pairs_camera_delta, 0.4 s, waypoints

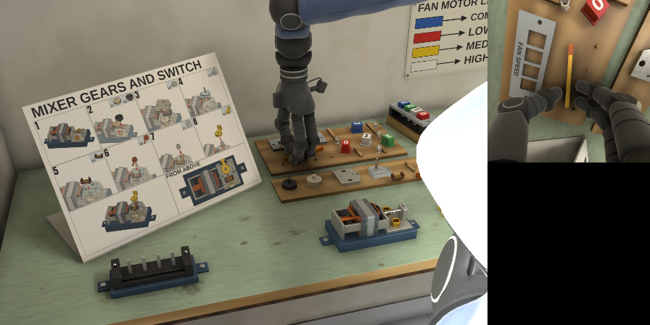R 118 -28 1306, 5 86 50, 44 43 -79, 20, tips 0 -22 177, 15 20 178, -15 20 178. Base. Camera 662, -5 -87 -50

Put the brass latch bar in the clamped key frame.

position x=+0 y=+0 z=+0 rotation rx=+0.1 ry=+0.0 rz=+0.0 grip=-11 thumb thumb_x=+0 thumb_y=+5 thumb_z=+0 index index_x=+0 index_y=-6 index_z=+0 middle middle_x=+0 middle_y=-6 middle_z=+0 | base forward=+0 left=+0 turn_left=+0.0
